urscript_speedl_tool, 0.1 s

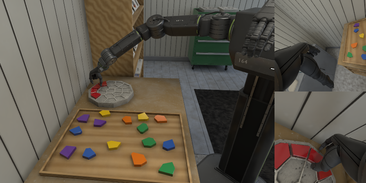R -247 523 987, 0 100 2, -91 -1 42, 29, tips 13 10 105, 13 67 106, 6 37 54, -9 35 48, -19 35 43. L 289 147 456, 0 100 0, 76 0 65, 81, tips 13 10 103, 18 -89 104, 3 -90 105, -11 -90 102, -24 -88 86. Base. Camera 586, -1 51 86, 100 1 0

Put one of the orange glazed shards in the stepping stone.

speedl(in_tool([0.092, -0.120, -0.007, -0.04, -0.12, -1.00]), a=5) # right
rq_move(118) # right
set_thumb([0.000, 0.013, 0.001]) # right
set_index([0.000, 0.000, 0.000]) # right
set_middle([0.000, 0.006, 0.013]) # right
set_ring([0.000, 0.000, 0.000]) # right
set_little([-0.002, 0.010, -0.005]) # right
speedl(in_tool([0.000, 0.000, 0.000, 0.00, 0.00, 0.00]), a=5) # left
rq_move(0) # left
set_thumb([0.000, 0.000, 0.000]) # left
set_index([0.000, 0.000, 0.000]) # left
set_middle([0.000, 0.000, 0.000]) # left
set_ring([0.000, 0.000, 0.000]) # left
set_little([0.000, 0.000, 0.000]) # left
set_base([0.000, 0.000, 0.00])
